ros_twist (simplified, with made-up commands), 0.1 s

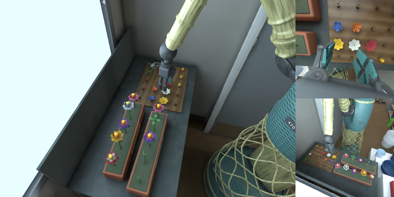R 557 -468 150, 1 0 -100, -67 -75 0, 65. Base. Camera 808 222 912, -13 -62 -78, -97 22 -2

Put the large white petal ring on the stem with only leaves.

twist: {linear: {x: -0.056, y: -0.109, z: -0.163}, angular: {x: -0.03, y: 0.02, z: 0.31}}
gripper: {position: 0.065}
cmd_vel: {linear: {x: 0.000, y: 0.000}, angular: {z: 0.00}}
